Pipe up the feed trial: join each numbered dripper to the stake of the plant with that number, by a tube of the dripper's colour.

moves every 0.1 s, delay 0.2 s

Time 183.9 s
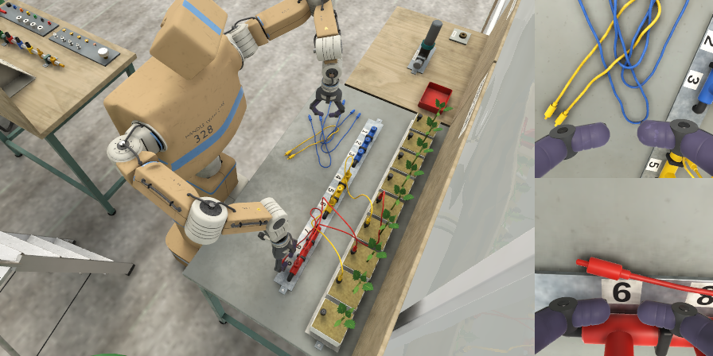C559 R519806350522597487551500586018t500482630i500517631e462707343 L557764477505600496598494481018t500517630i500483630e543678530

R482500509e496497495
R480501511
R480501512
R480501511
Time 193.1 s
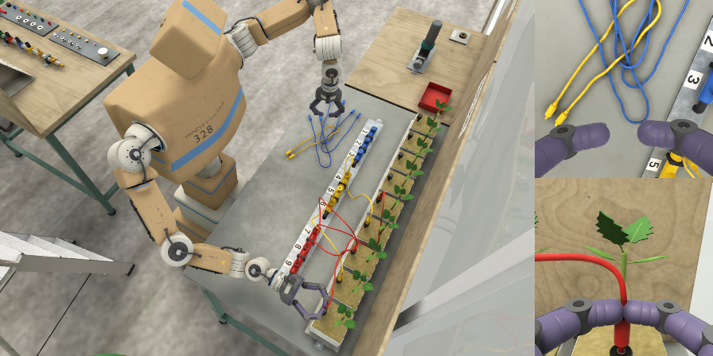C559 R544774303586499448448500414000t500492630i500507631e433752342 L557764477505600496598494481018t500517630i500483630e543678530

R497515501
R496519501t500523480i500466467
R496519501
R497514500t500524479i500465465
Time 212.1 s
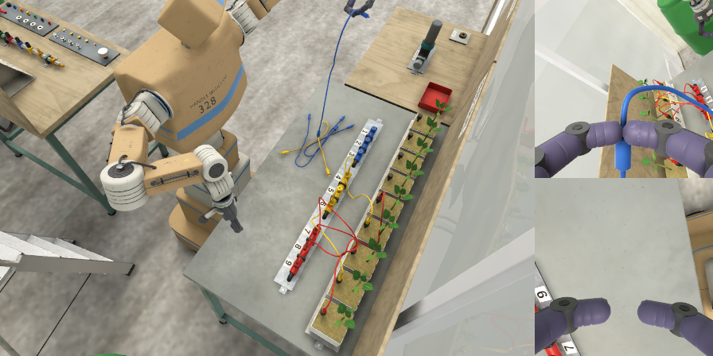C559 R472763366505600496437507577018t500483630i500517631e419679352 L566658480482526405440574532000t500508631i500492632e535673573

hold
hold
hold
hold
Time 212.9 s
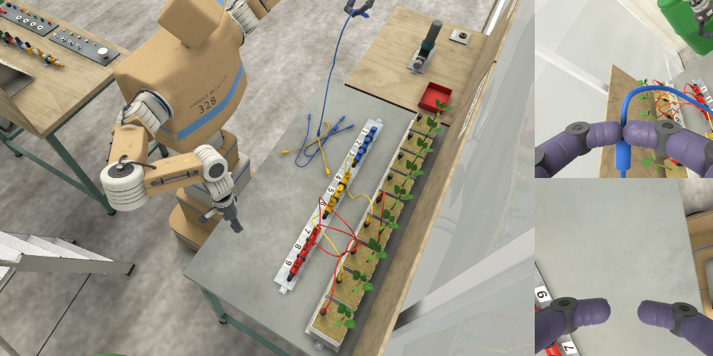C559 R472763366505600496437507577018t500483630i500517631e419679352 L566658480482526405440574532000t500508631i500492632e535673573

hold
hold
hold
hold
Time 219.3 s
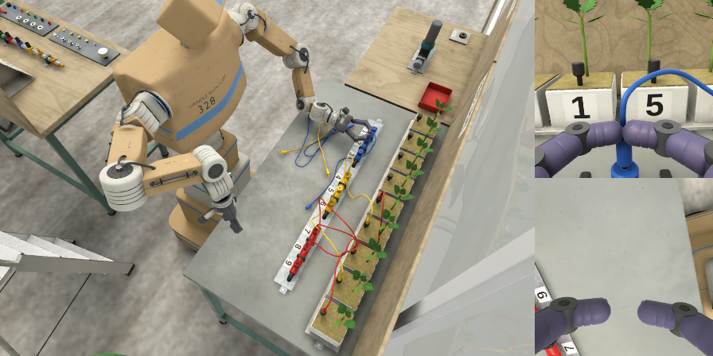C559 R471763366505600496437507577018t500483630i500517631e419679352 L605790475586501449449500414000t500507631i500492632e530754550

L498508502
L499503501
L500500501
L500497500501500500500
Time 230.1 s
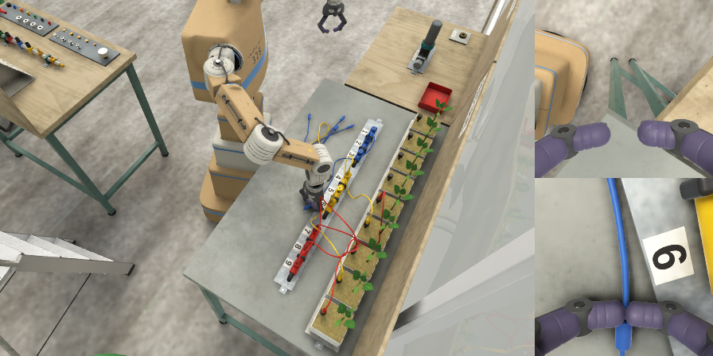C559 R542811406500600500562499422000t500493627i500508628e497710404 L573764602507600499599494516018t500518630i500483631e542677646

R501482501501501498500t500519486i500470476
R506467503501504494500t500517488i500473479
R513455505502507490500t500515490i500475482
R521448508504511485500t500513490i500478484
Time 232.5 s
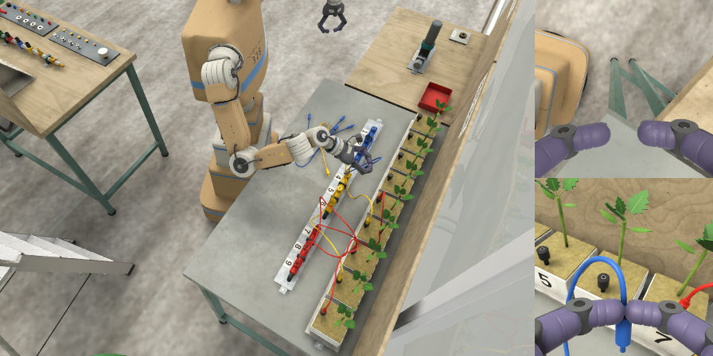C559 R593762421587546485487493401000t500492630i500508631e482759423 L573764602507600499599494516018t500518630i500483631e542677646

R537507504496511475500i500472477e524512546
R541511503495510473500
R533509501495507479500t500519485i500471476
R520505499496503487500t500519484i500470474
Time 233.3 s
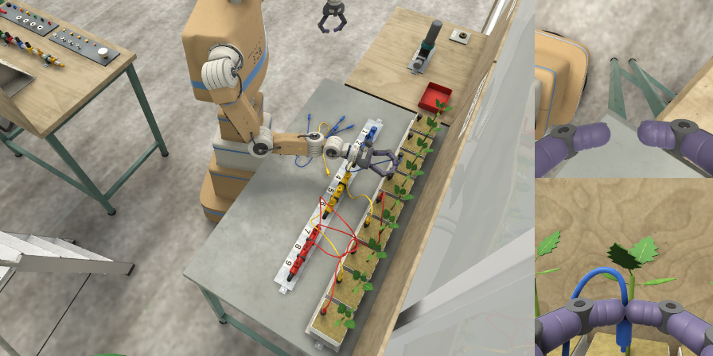C559 R616769423594500465465500406000t500493630i500509631e494767449 L573764602507600499599494516018t500518630i500483631e542677646

hold
Rt500522482i500467469
hold
R499497500t500522481i500466467
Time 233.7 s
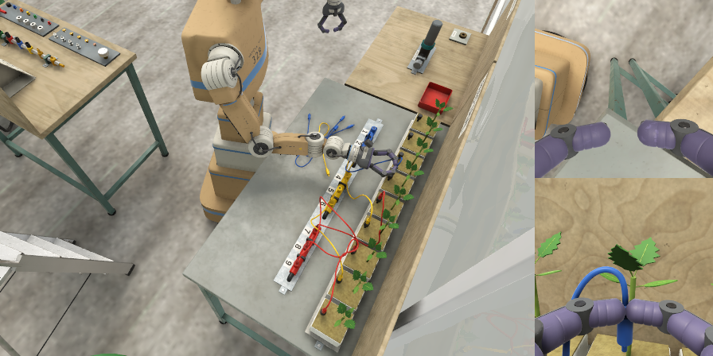C559 R616768423594500465465500406000t500493630i500509632e494767450 L573764602507600499599494516018t500518630i500483631e542677646

hold
Rt500523480i500465465
hold
Rt500524479i500464464
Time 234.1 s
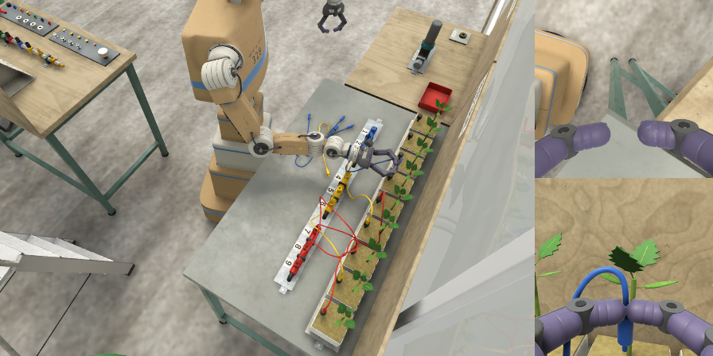C559 R617768423594500465465500406000t500493630i500509632e494767450 L573764602507600499599494516018t500518630i500483631e542677646

hold
R497502500t500524478i500463462
R495507502
R495510503t500525477i500462460
R496510502
R498508500t500526475i500462458
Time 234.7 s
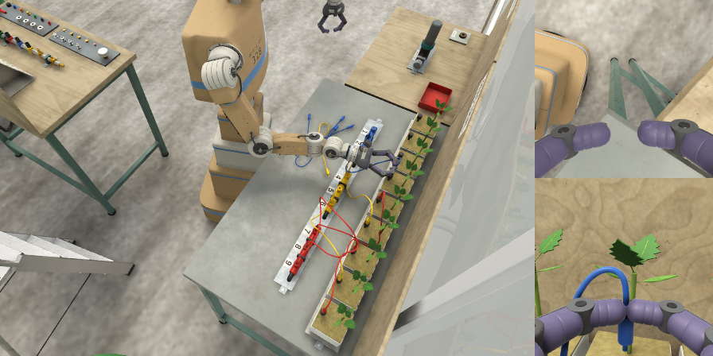C559 R616770424594499465465500406000t500493630i500509632e494767450 L573764602507600499599494516018t500518630i500483631e542677646

R500505499
R501502499
R501502499
R500503499
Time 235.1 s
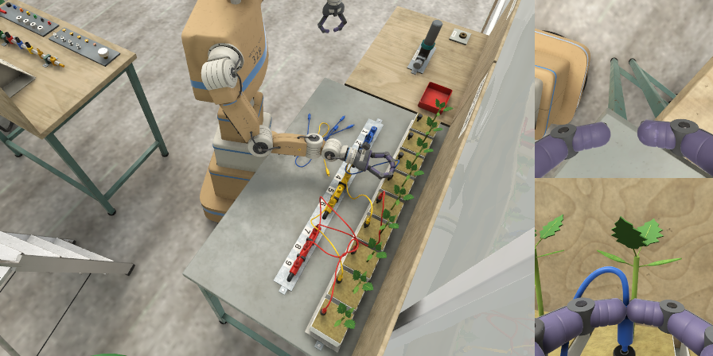C559 R616773424594499465465500406000t500493630i500509632e494768451 L573764602507600499599494516018t500518630i500483631e542677646

R498502499
R498505499
R498509498
R497513498
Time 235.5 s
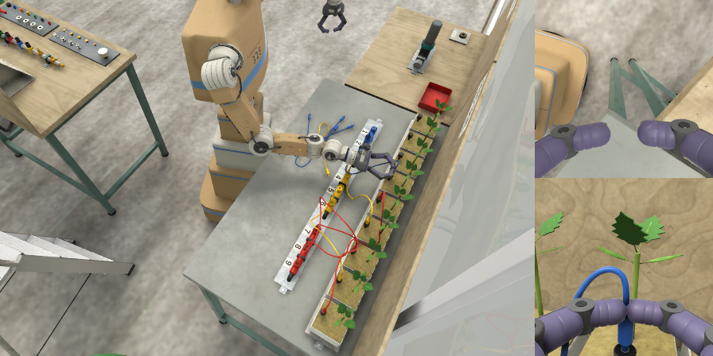C559 R616774424594499465465500406000t500494630i500509632e494767451 L573764602507600499599494516018t500518630i500483631e542677646

R497518498
R497520497
hold
R498512498
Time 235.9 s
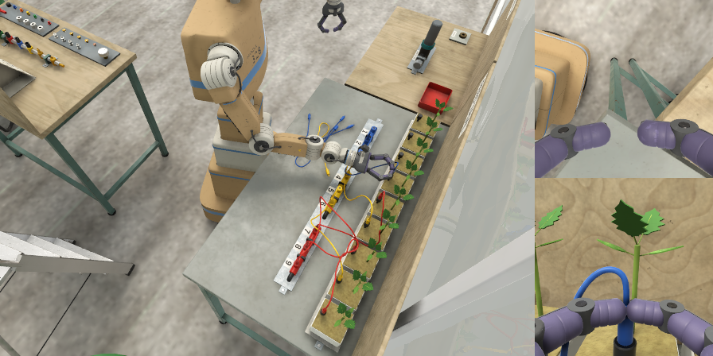C559 R616776424594498465465500406000t500494630i500509632e495767452 L573764603507600499599494516018t500518630i500483631e542677646

R498505498
R498500499
R498497499
R498495499
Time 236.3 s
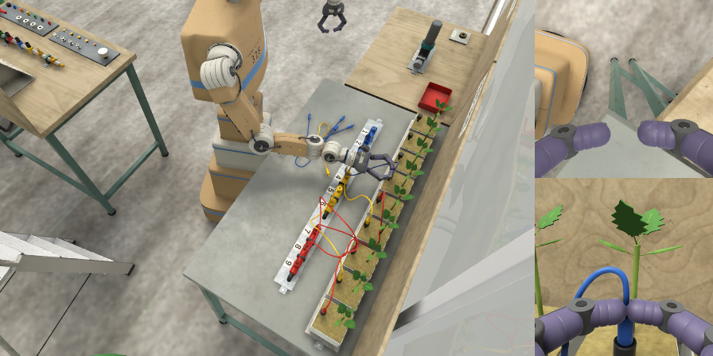C559 R616776424594499465465501406000t500494630i500509632e495767452 L573764602507600499599494516018t500518630i500483631e542677646

hold
hold
R498500499
R498503499
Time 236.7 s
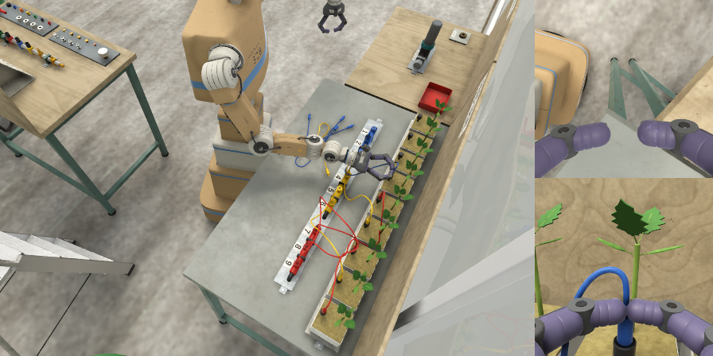C559 R616776424594500465465500406000t500494630i500509632e494768452 L573764602507600499599494516018t500518630i500483631e542677646

R498504499
hold
R498500499
R499497499
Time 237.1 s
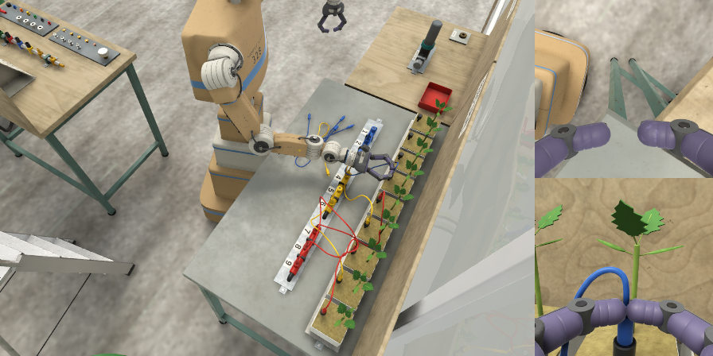C559 R616776424594499465465500406000t500494630i500509632e494768452 L573764602507600499599494516018t500518630i500483631e542677647

hold
hold
hold
Rt500523478i500464463
R498498499t500511489i500477481
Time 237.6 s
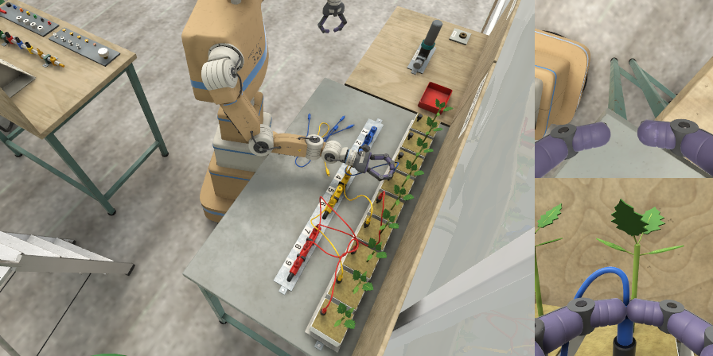C559 R616776424594500465465500406000t500494630i500509632e494768452 L573764602507600499599494516018t500518630i500483631e542677646

Rt500495498i500498495
R496498500t500489501i500508499
R491497503500500501500t500489501i500510499e494502496
R483495504501499502500i500510501
R471485502502497504500t500495500i500504501
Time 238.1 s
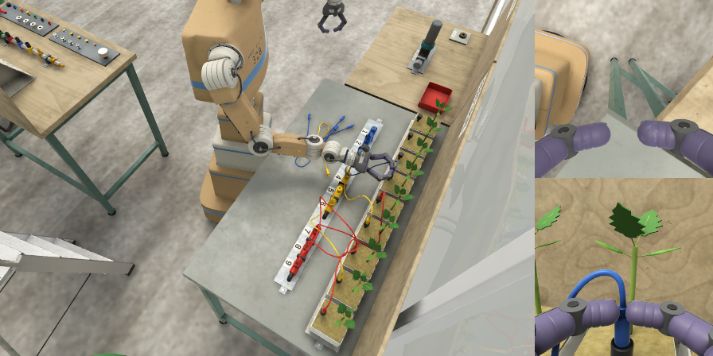C559 R615776424594499465465500406008t500486630i500511630e494768452 L573764602507600499599494516018t500518630i500483631e542677646

R460475499502494507500
R453465495502490510500t500501499i500499500
R450459494503486512500t500502500
R449461499502483515500e459467431
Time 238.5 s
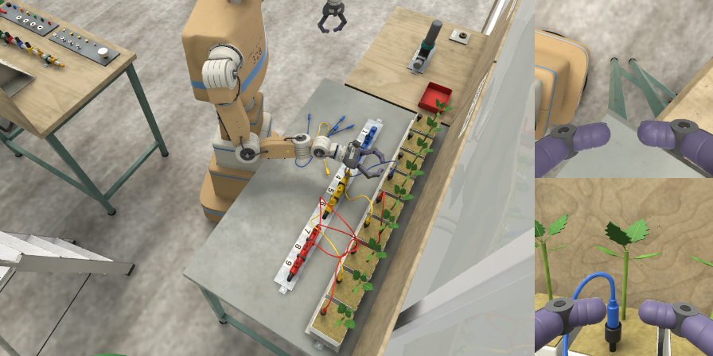C559 R603769425595508470470500405021t500480630i500518631e482771446 L573764602507600499599494516018t500518630i500483631e542677646

R448466507499480519500e467447422
R453479514491474524500t500501500e484426421
R462495517483469528500
R471509516478465529500
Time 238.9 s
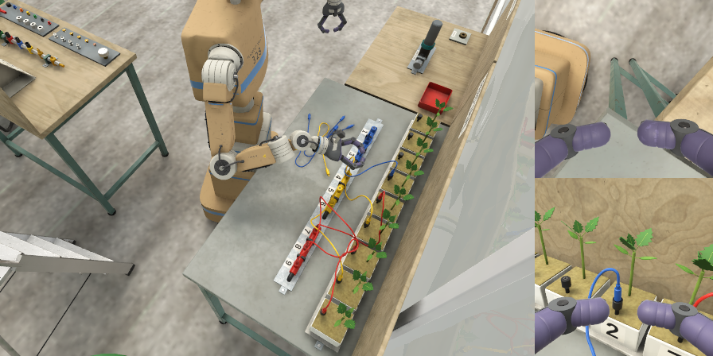C559 R582755426595529494495496400019t500482630i500517630e464759420 L573764602507600499599494516018t500518630i500483631e542677646

R478517514476463528500
R483522516475461525500e545464491
R484524517473460524500e552465498
R487524515474464521500e553468505
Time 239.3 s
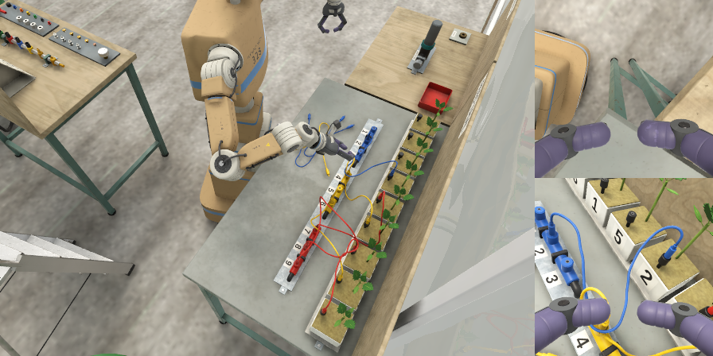C559 R571761434573565521548473416018t500483630i500517630e470734401 L573764602507600499599494516018t500518630i500483631e542677646

R490523515476468520500e553469511
R491527516477469520500e553466516
R491530516477469521500e556461524
R491534514478470521500e557465533
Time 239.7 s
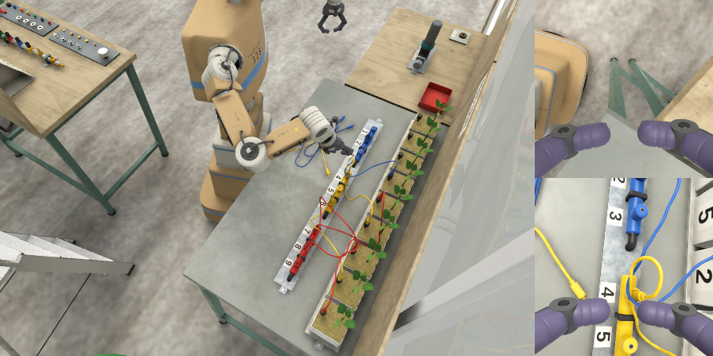C559 R566772440539589522588471462018t500483630i500517630e490721402 L573764602507600499599494516018t500518630i500483631e542677646

R492539512481473520500e552478540
R493541509486478516500e543490539
R495532505493487510500e526497527
R496520501497495504500e512498514
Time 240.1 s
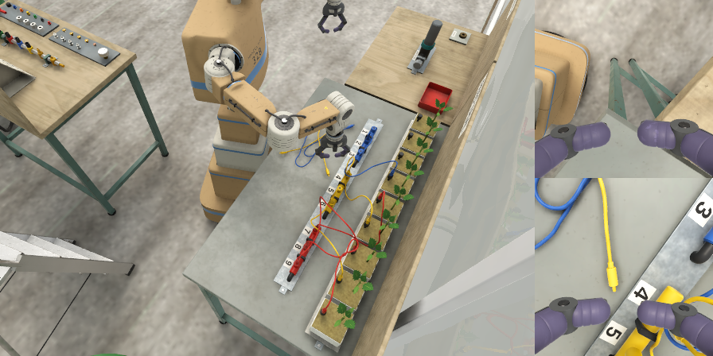C559 R562788446506600505600493506018t500483630i500517630e511708414 L573764602507600499599494516018t500518630i500483631e542677646

Re506500506
hold
hold
R499499500
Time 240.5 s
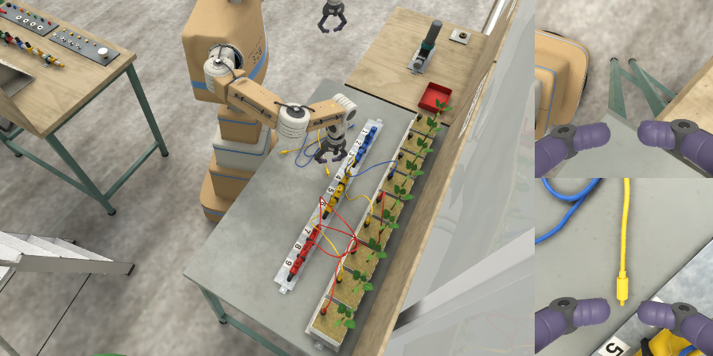C559 R561795446500600500599500514018t500483630i500517630e518707421 L573764602507600499599494516018t500518630i500483631e542677647

hold
hold
R498500500
hold
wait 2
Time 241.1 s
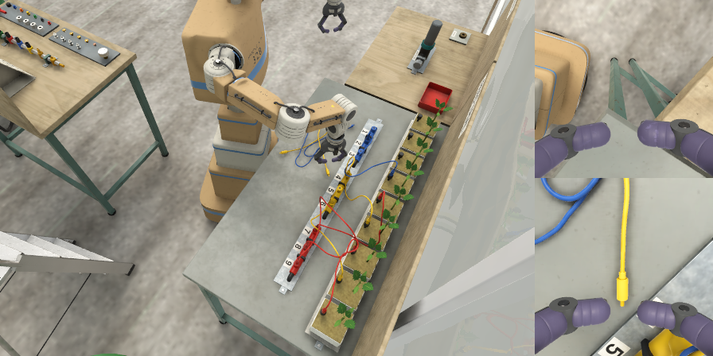C559 R561796446500600500599500514018t500483630i500517630e518707421 L573764602507600499599494516018t500518630i500483631e542677646

R498505501500499500500
R498512501
R498523502500498500500e505508507
R498529502500498500500e505511508
R499525502500498500500
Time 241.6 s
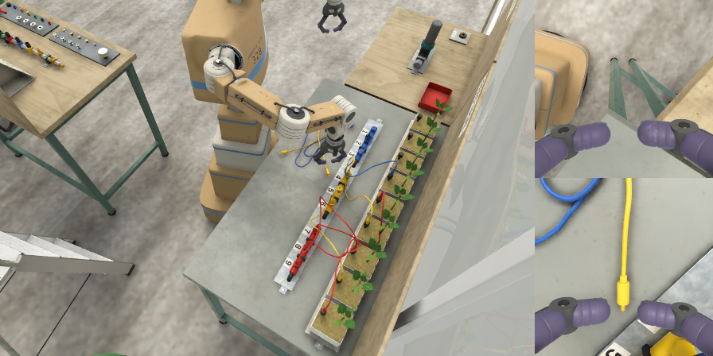C559 R561798446500600500599500515018t500483630i500517630e518708421 L573764602507600499599494516018t500518630i500483631e542677646

R499518501
R499511500
R498508500
hold
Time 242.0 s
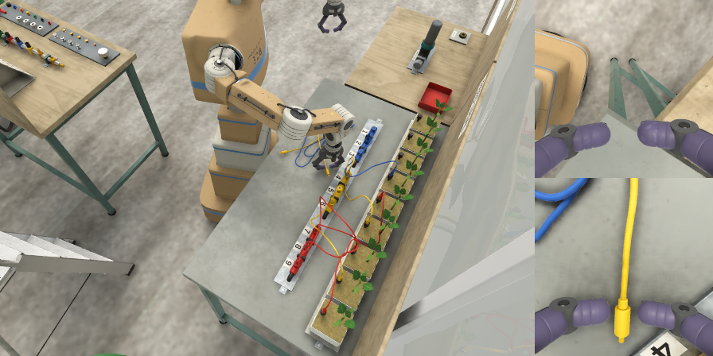C559 R561809447499600500598501517018t500483630i500517630e520713424 L573764602507600499599494516018t500518630i500483631e542677646

hold
R499499499
hold
Rt500504500i500495500
R499499499
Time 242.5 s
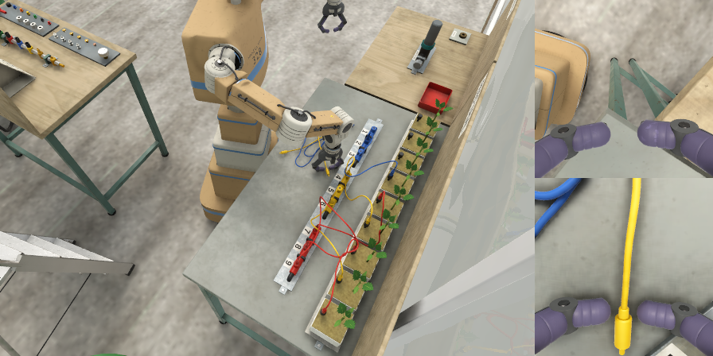C559 R561811447500600500598500517018t500483630i500517630e520714424 L573764602507600499599494516018t500518630i500483631e542677646

Rt500504500
R499498499t500503500i500495500
Rt500503500i500495500
Rt500503500
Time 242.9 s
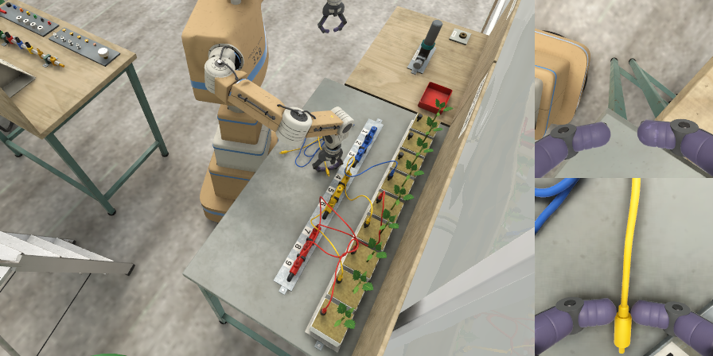C559 R561811447500600500598500517009t500487630i500513630e520714424 L573764602507600499599494516018t500518630i500483631e542677646

Rt500499500i500499500
Rt500507495i500487492
Rt500516488i500475480
Rt500524481i500467468
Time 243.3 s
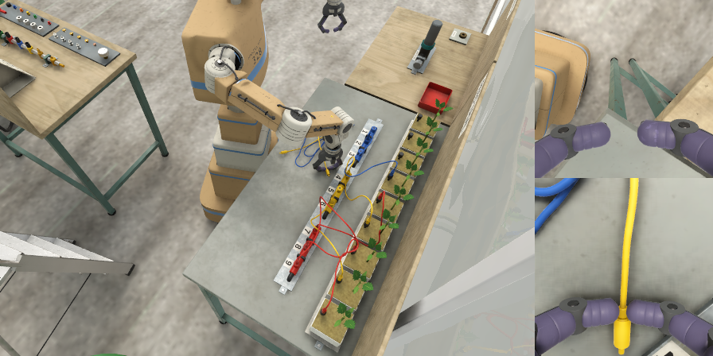C559 R561811447500600500598500517005t500488630i500509631e520714424 L573764602507600499599494516018t500518630i500483631e542677646

Rt500520485i500472475
Rt500517489i500475480
Rt500513492i500478485
Rt500512493i500480487
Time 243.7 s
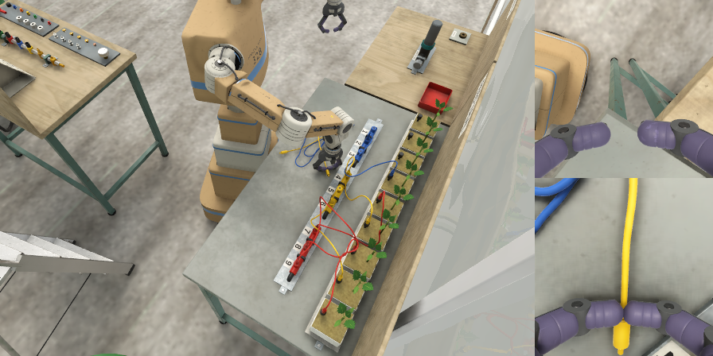C559 R561811447500600500598500517000t500491628i500507629e520714424 L573764602507600499599494516018t500518630i500483631e542677646

hold
R499498500
R499496500t500515489i500476482
R498490500
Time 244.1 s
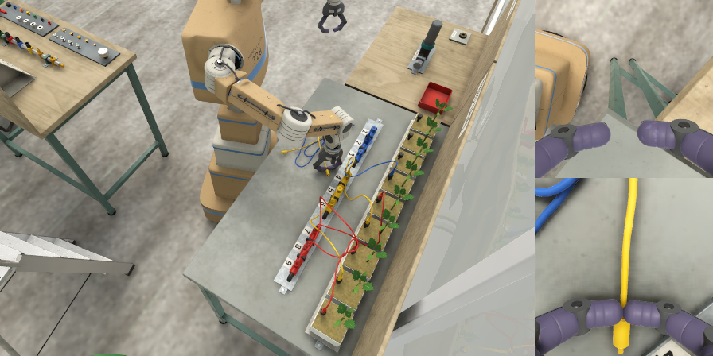C559 R561811447500600500598500517000t500491629i500507630e520714424 L573764602507600499599494516018t500518630i500483631e542677646

R498482501502499499500t500513492i500480486
R497467505508496498500
R497453510515492496500t500514490i500478483
R496446515523488494500t500517487i500474479
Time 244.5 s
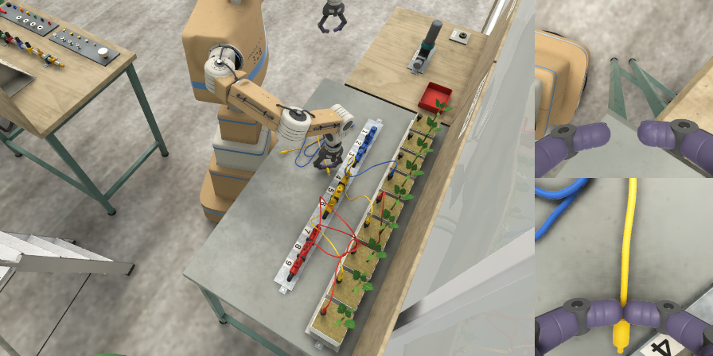C559 R561806447501600502598499518000t500491629i500507630e519712423 L573764602507600499599494516018t500518630i500483631e542677646

R495444519530484491500t500519485i500471475e466485469
R494447523535482487500t500522482i500468470e460494471
R494451525537482483500t500524480i500466466e461503474
R494451526538483480500t500525477i500464461
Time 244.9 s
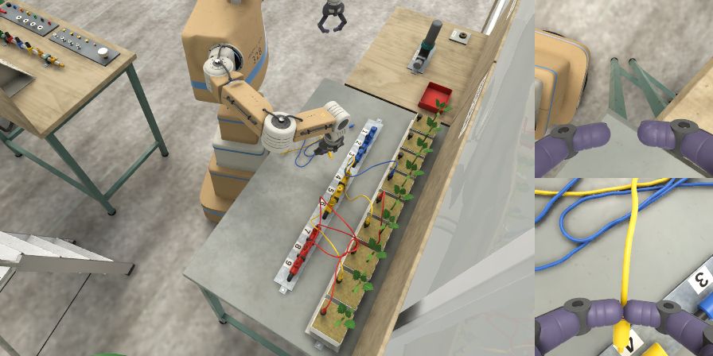C559 R560784454507593536593480532000t500491629i500507630e508705411 L573764602507600499599494516018t500518630i500483631e542677647

R495450526536485479500
R495447527533487479500t500525476
R495446527529490480500
R495442526527492480500
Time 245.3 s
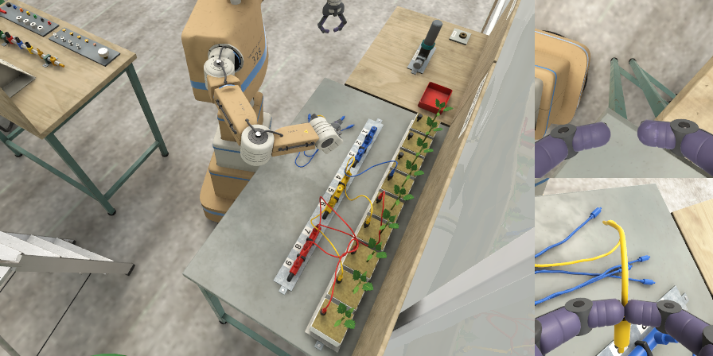C559 R558764466516561578574441532000t500492630i500507631e492707401 L573764602507600499599494516018t500518630i500483631e542677646

R495441524523495482500
R496439523519496485500
R496437521515497487500
R497435519513498489500e500496499
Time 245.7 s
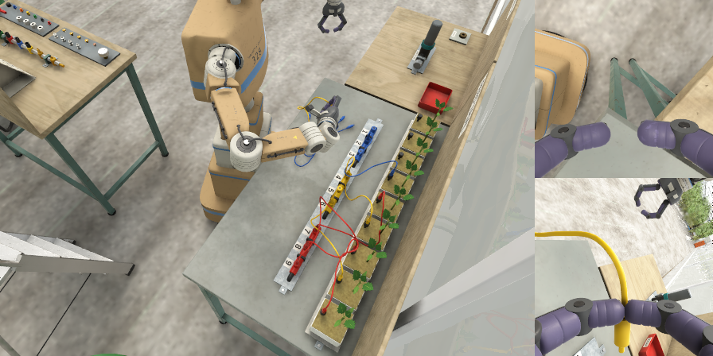C559 R557743475518531593555418516000t500492630i500507631e485712399 L573764602507600499599494516018t500518630i500483631e542677646

R497435515510499491500
R497434512508499493500
R497435510507500495500
R498433509506500496500
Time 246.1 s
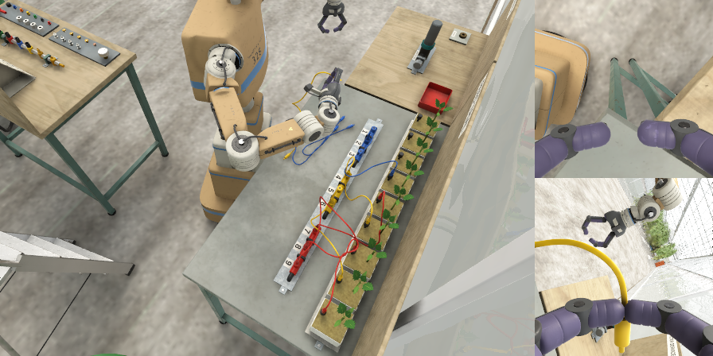C559 R556714483519510598540409502000t500492630i500507631e483710398 L573764602507600499599494516018t500518630i500483631e542677646

R498432507505500496500
R498434505503500497500
R498435504502500498500e515477506
R498438503502500499500
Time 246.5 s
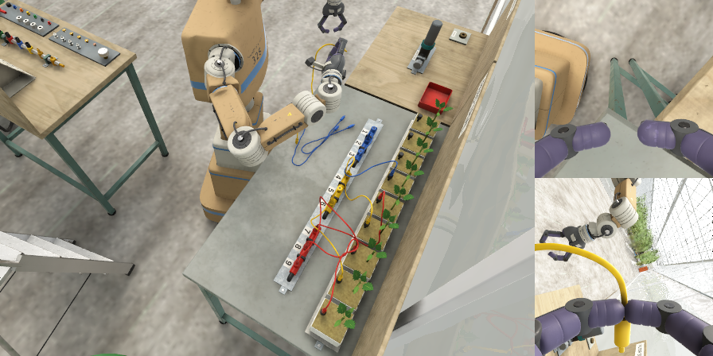C559 R555687486519502598535406495000t500492630i500507631e486706399 L573764602507600499599494516018t500518630i500483631e542677646

R498443502
R498456501501500499500
R498472501
R499486500
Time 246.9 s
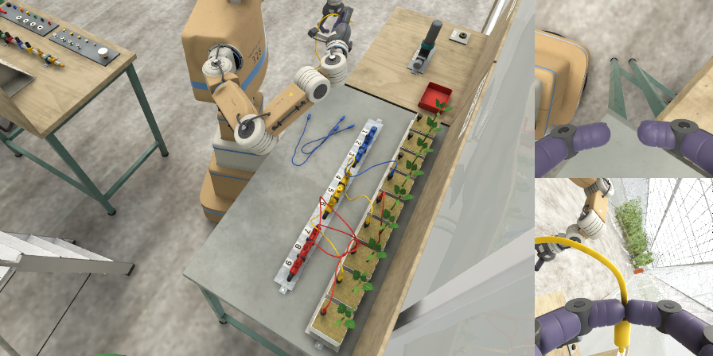C559 R555663487519500598534406494000t500492630i500507631e492696402 L573764602507600499599494516018t500518630i500483631e542677646

R499495500
hold
Rt500523479i500465465
Rt500521483i500468471
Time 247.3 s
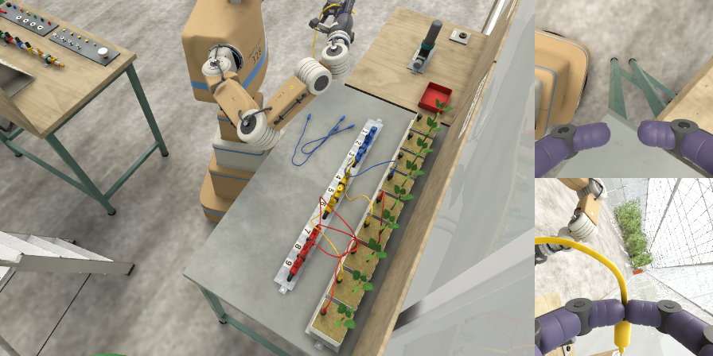C559 R555658487519500598534406494000t500492630i500507631e494693403 L573764602507600499599494516018t500518630i500483631e542677646

Rt500518486i500471477
Rt500515489i500475482
Rt500513490i500478484
hold
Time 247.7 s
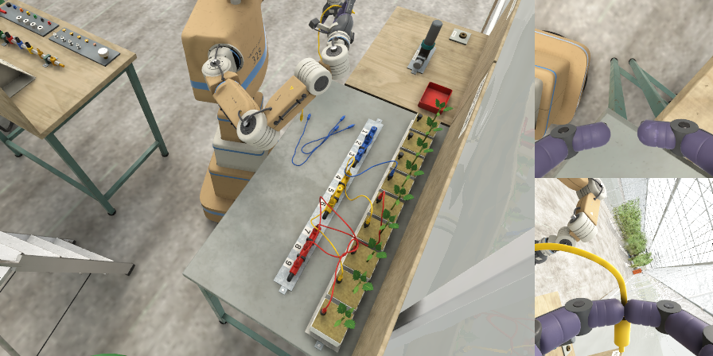C559 R555658487519500598533406494000t500492630i500507631e494693403 L573764602507600499599494516018t500518630i500483631e542677646

hold
hold
hold
hold
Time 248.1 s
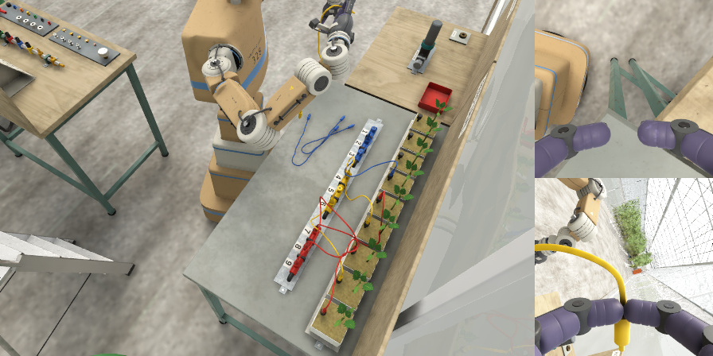C559 R555658487519500598533406494000t500491630i500507632e494693403 L573764602507600499599494516018t500518630i500483631e542677646

hold
hold
hold
hold
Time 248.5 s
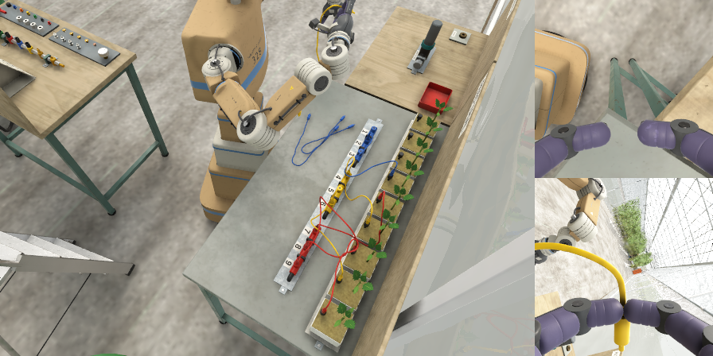C559 R555658487519500598533406494000t500491630i500507632e494693403 L573764602507600499599494516018t500518630i500483631e542677646

hold
hold
hold
hold
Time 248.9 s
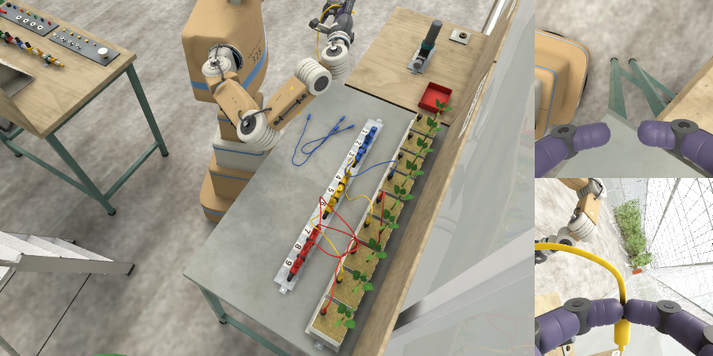C559 R555658487519500598533406494000t500491630i500507632e494693403 L573764602507600499599494516018t500518630i500483631e542677646

hold
hold
hold
hold
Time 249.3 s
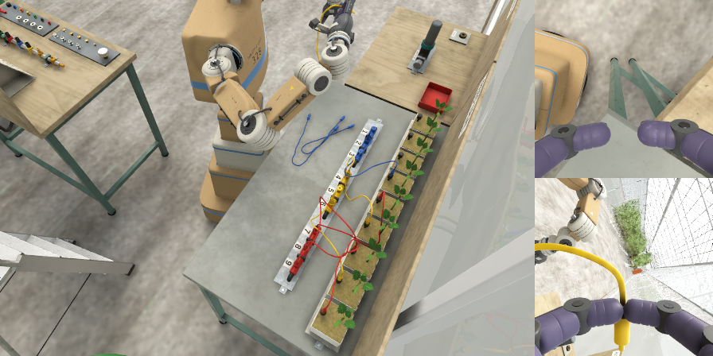C559 R555658487519500598533406494000t500491630i500507632e494693403 L573764602507600499599494516018t500518630i500483631e542677646

hold
hold
hold
hold
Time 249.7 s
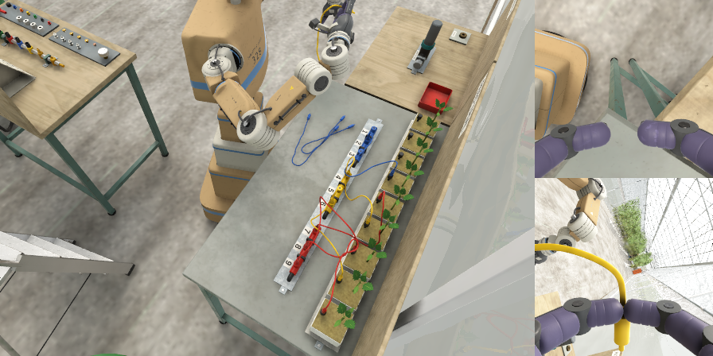C559 R555658487519500598533406494000t500491630i500507632e494693403 L573764602507600499599494516018t500518630i500483631e542677646

hold
hold
hold
hold
